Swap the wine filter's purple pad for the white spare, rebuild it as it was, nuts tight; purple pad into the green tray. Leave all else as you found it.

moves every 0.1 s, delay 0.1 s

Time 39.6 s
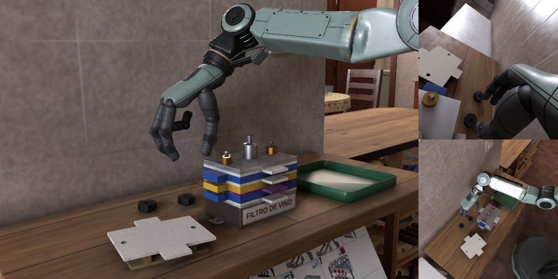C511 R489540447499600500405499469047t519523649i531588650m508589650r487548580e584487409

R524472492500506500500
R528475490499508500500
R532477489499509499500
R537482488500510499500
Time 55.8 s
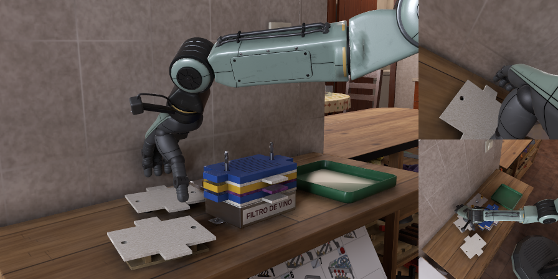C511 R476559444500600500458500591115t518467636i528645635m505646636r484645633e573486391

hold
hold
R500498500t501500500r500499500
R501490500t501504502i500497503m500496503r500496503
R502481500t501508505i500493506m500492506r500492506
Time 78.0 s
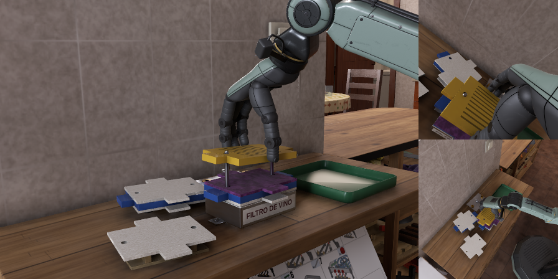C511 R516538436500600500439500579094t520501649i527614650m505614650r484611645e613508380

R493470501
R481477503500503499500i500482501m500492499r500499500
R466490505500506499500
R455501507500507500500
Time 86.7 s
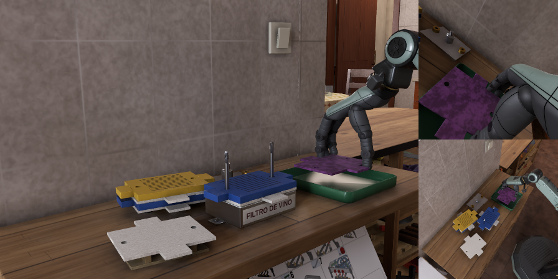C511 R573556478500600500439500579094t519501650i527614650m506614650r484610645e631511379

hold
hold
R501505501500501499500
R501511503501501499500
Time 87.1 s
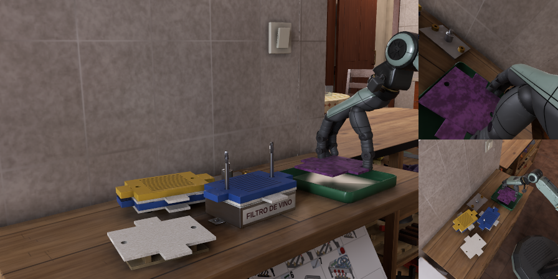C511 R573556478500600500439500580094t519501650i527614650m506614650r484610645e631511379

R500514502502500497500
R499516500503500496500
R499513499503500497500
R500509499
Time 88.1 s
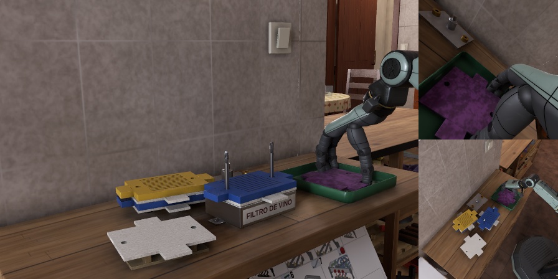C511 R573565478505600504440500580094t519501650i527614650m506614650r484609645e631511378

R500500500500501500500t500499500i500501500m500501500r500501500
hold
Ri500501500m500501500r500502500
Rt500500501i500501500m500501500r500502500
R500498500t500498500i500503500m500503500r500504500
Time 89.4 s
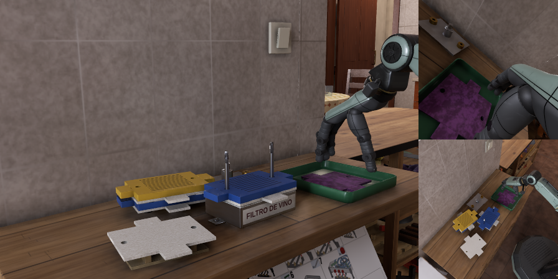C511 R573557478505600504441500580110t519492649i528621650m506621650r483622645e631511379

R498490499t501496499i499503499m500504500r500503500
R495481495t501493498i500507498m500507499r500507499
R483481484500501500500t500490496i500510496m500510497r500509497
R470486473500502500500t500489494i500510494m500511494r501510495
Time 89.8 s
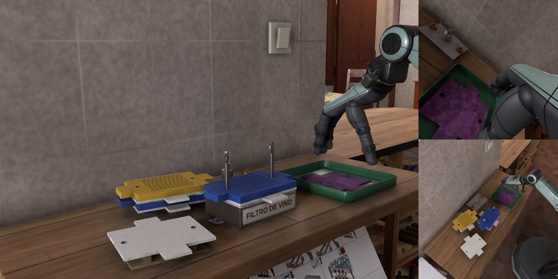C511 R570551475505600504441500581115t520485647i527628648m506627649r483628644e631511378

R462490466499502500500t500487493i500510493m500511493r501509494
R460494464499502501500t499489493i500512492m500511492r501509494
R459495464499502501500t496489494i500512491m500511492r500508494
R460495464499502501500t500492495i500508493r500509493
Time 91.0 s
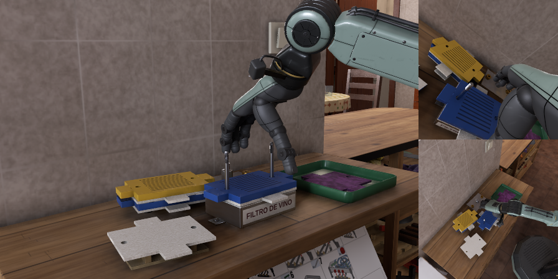C511 R514546429502600502450500586115t520466636i528645635m505645637r484646632e611508377

R460500464499502501500
R459500464499502501500
R460501464499502501500
R460502464499502501500
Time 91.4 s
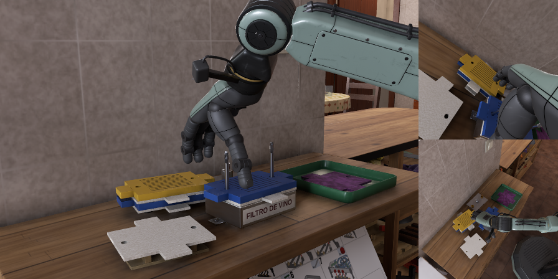C511 R498546416502600501453500588115t520466636i528645635m505645637r484646632e600505376

R461506464499502501500
R463510466
R473519476500501502500
R485526487
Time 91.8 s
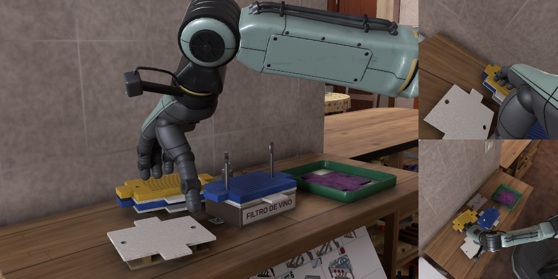C511 R479551400501600501455500590115t520466636i528645635m505645637r484646632e582496371

R495523495499500501500
R500514500
R501507501
hold
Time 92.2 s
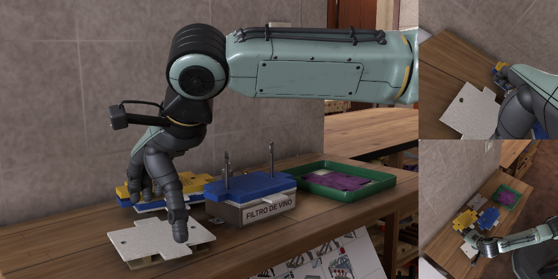C511 R478558399500600500456500590115t520466636i528645635m505645637r484646632e581495371

hold
hold
R501505501
R501510501
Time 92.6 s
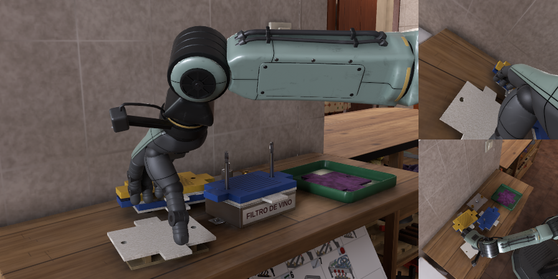C511 R478559399500600500455500590115t520466636i528645635m505645637r484646632e581495371

R500513501
R499513500
R500511500
R500508500
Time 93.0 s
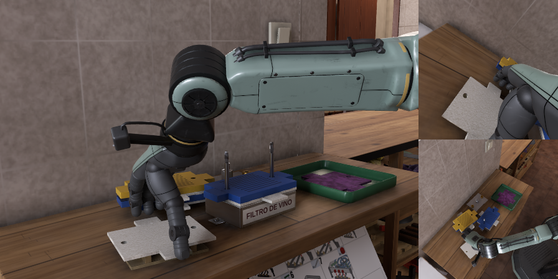C511 R478564399500600500455500590115t520466636i528645635m505645637r484646632e581495371

hold
hold
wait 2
Rt500504502i500496503m500496503r500497503
Rt500506502i500495504m500495504r500494505
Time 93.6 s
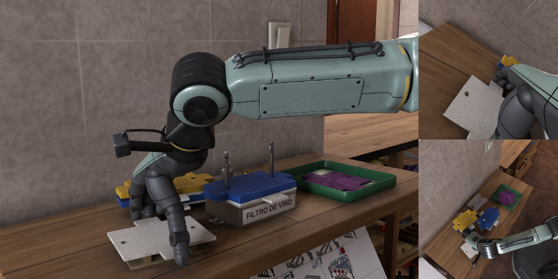C511 R478566399500600500455500590115t520466636i528645636m505645637r484646632e580495371

Rt500505503i500495504m500495504r500496504
Rt500504503i500495504m500495504r500495504
Rt500504503i500495504m500495504r500495504
Rt500503502i500495503
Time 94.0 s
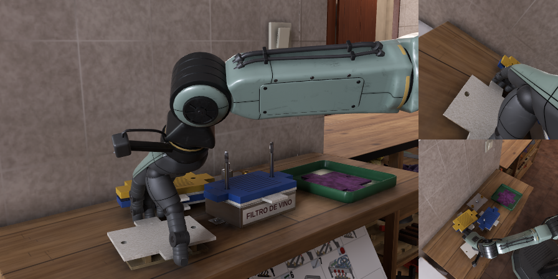C511 R478566399500600500455500590115t519472639i527640640m505640641r484641637e580495371

Rt500504501i500496501m500499500r500495503
R501501500t501516505i500490503m500495500
R501497500t501528508i499484504m500492500
R500489500t501524508i499486505
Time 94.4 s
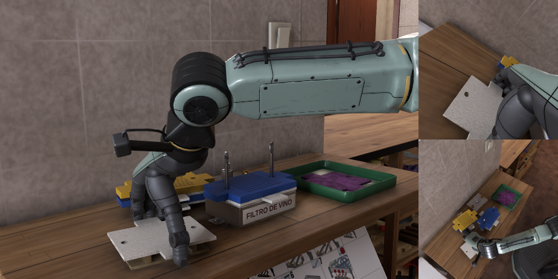C511 R478566399500600500455500590115t520475640i528637641m506638643r484634641e581495371

R500480500t500524507i499484506m500490503r499497502
R500474500t500523507m500491503
R501472501t500522506i500485506
R502471503t500520506i500486505m500492502
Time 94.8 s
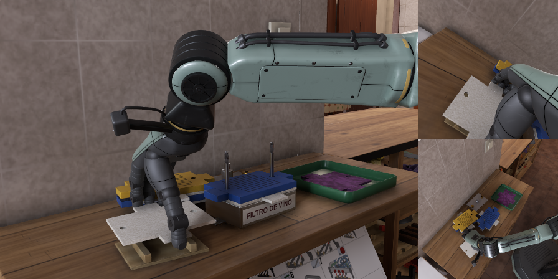C511 R478558399500600500456500590115t519475641i527637642m505637643r484632642e581496371

R507469508t500517505i500488504
R515467516500498500500t500514504i499489504m500493502
R523469523500496500500t499512504i499490504
R528472528500496499500t499509503i500491504m500494502
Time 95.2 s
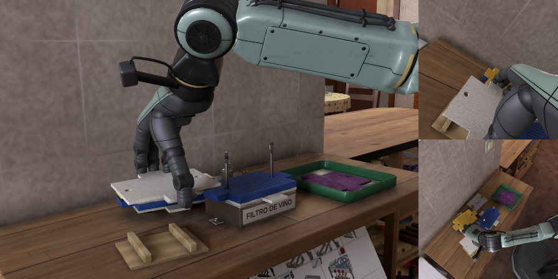C511 R481544403499600500454500589115t520476641i528638642m505638643r483631643e585498372

R530478531500496499500t499508502
R531485533500495500500t499506501i500492503m500494501
R533491535500495499500t499505501i500493503m500495501
R534496536500495499500t498503501m500496501
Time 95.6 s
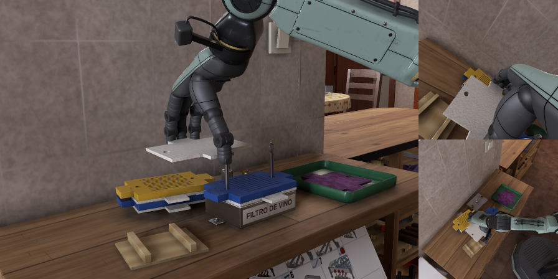C511 R495534416499600500448500585115t520476641i528639642m505638643r483631643e596503377

R534500535500495500500i500492503m500495501
R533503533500495500500t498504501
R527506527501496500500
R518509519501498499500
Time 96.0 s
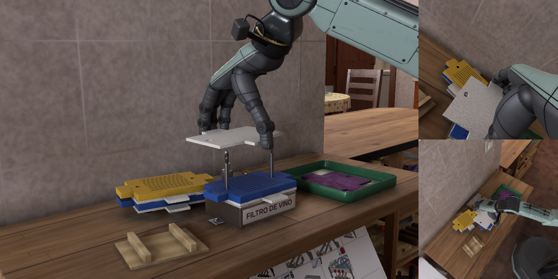C511 R512534432499600499441500581115t519475640i528638642m505638643r483631643e610507380

R510508510500499499500t499506501
R504504504t499506502i499491503m500494501
R500500501501500500500t499506502
Rt499507502i499490504m500493502
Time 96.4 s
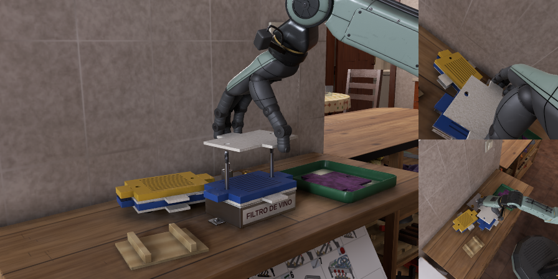C511 R516536436500600500439500580115t519476640i527639641m505638643r483631643e612508380

Rt499509503i500490504
R500502499
R500505499
R500508500
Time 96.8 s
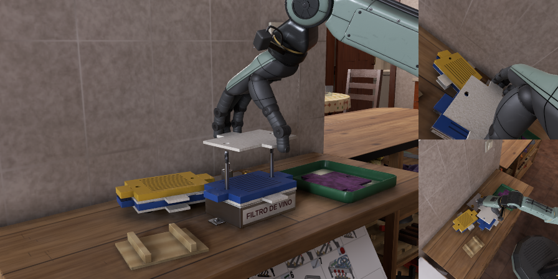C511 R516537436500600500439500580115t519476641i527638641m505638643r483631643e612508380

R500509500
R500511500t499507502
R500514500
R500515500
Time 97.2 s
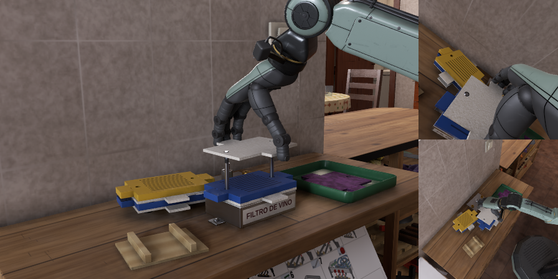C511 R516541436500600500439500580115t519476641i527638641m505638643r483631643e613508380

R500514500
R501510500
hold
Rt499506502i499491504m501494502
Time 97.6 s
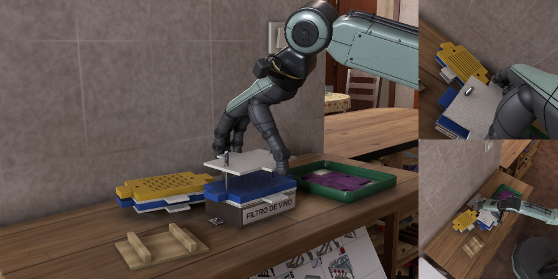C511 R516547436500600500439500580115t519476641i527638641m505638643r483631643e614509379

hold
R500500500
R500503500t500505501i500492503m500494501
R500508500t500504501
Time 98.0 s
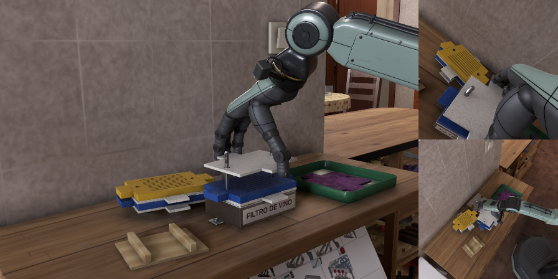C511 R516547436500600500439500580115t519476641i527638642m506638643r483631643e614509379

R500513500i500493503m500495501
R500517500i499492503
R500517500t498504501m500494501
R500513500
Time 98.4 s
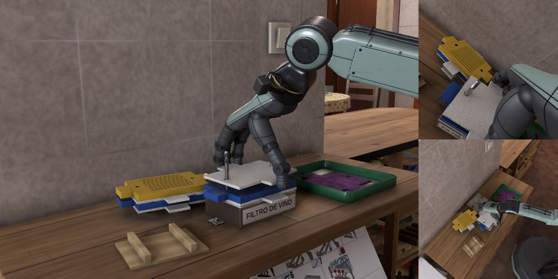C511 R516553436500600500439500580115t520476640i527638642m506638643r483631643e615509379

R500507500
Rt498505502i500491504
Rt498506502
hold
Rt499506502i500491503
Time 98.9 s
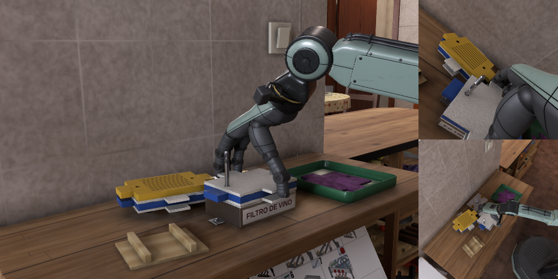C511 R516556436500600500439500580115t519475640i527638642m506638643r483631643e616509378

Rt497503501i500496502m500497501
Rt500499500i500501500m500499500
Rm500501500r500501500
Rt500499499i500500499m500501499r500501499
Rt502499499i500500499m500501499r500502499
Rt498499499i500501499m500501499r500502498
R500495500t499495497i500505496m500504496r500506496
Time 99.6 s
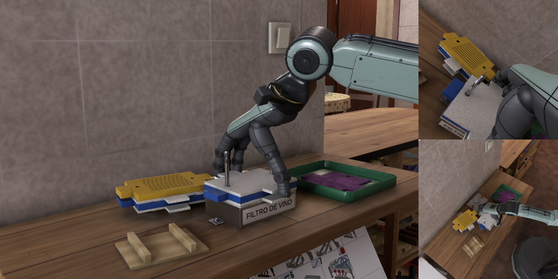C511 R516556436500600500439500580115t520473639i528640640m505640642r483633642e616509378

R500487500t499492495i500507494m500506494r500511492
R499478500t501494496i500505495m500505495r500511492
R497472500t501498499i500502498r500508494
R489470502499502500500
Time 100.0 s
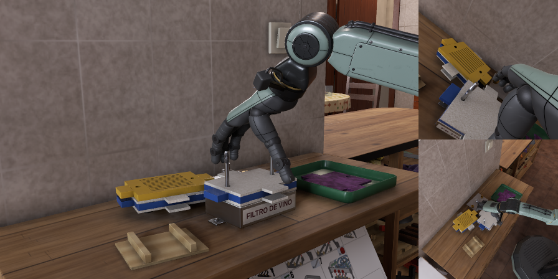C511 R515547436500600500439500580115t519465635i528646635m505646636r483645633e614509379

R476470504499504500500i500499500
R464472506500505500500i500499500
R456476508500507499500
R455488508500507499500
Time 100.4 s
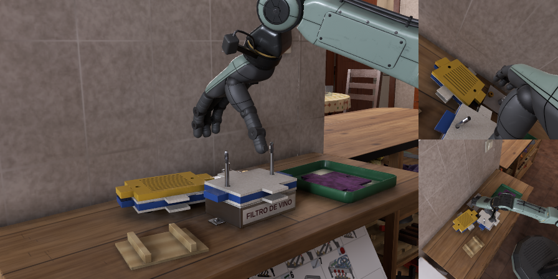C511 R501535439500600500446501584115t519466636i528645635m505646636r483646632e597503385

R457505507500507500500
R462518507501506501500
R467524506501505501500
R472527505500504501500
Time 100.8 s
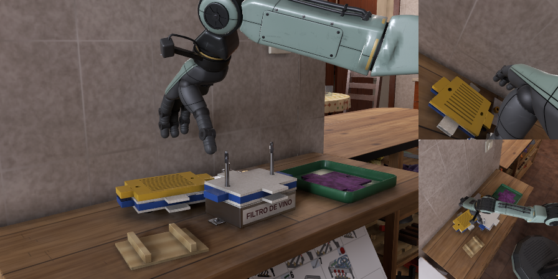C511 R484541442501600500454501589115t519466636i528645635m505646636r483646632e582493389

R478525504500504501500
R484519502501503501500
R491511501
hold
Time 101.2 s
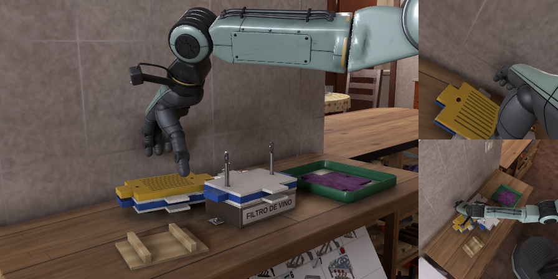C511 R476549444501600500458501591115t519466636i528645635m505646636r483646632e575488390

hold
hold
hold
R500508501t500503501i500498502m500498502r501497502
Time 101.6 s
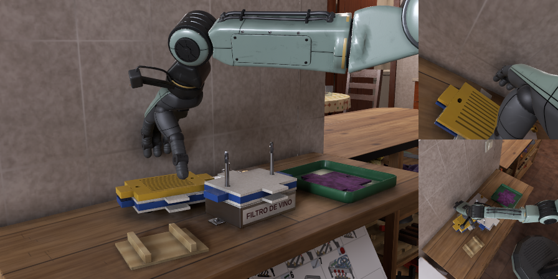C511 R476549444500600500458500591115t519466636i528645635m505646636r483646632e574488390

R500515501t501507503i500495505m500494505r501493505
R500516500t500510505i500492507m500491507r500490507
R500512500t500511507i500490508m500489508r500489508
R500506500t500509505i500489507m500489507r500489507
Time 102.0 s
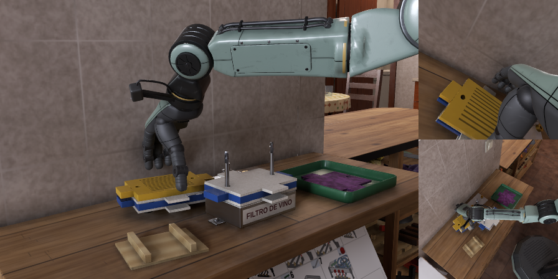C511 R476555444500600500458500591115t519474640i528639641m505639642r484638638e574487391

Rt500505503i500488507m500489507r500489506
Rm500489504r500489504
Rt500503502i500493503m500495502r500496502
Rt500506504i500493502m500495501r500497501
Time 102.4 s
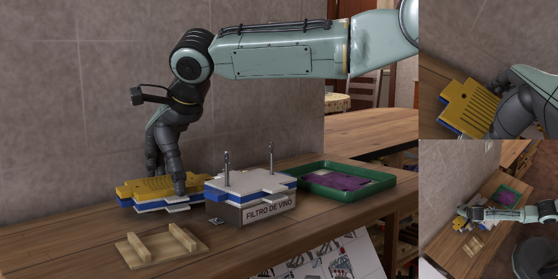C511 R476556444500600500458500591115t519481644i527627648m506625649r484624645e574487391

Rt500509504i500495501m500496500r500497500
Rt500511503i500494500m500493500r500493500
Rt500511502i500495499m500491500r500491500
Rt500508500i500494498m500495500r500495500
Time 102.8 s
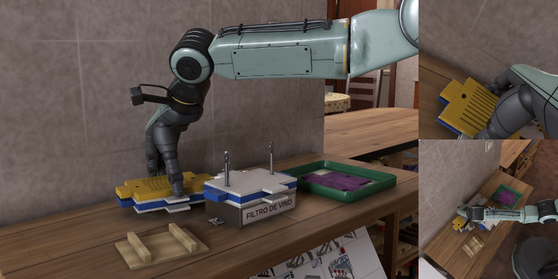C511 R476556444500600500458500591103t519494649i527615651m506617650r484618646e574487391

Ri500500499m500495500r500495500
Rt500499500m500499500r500496500
Rt501511502i500494501m500496500r500495500
Rt501525502i500486501m500493500
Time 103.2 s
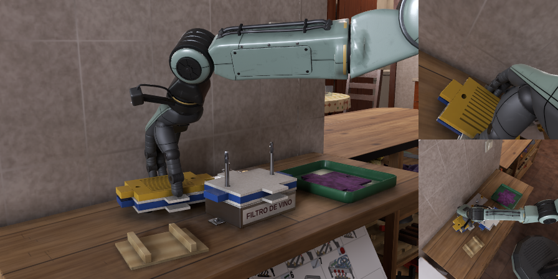C511 R476556444500600500458500591100t519496649i527615650m506614650r484613646e574487391

R501499500t501534500i500481501m500489500r500496500
R500492500t500532500r500495500
R500483500t500529500i499483501
R500475500t500527500i499484501m500491500
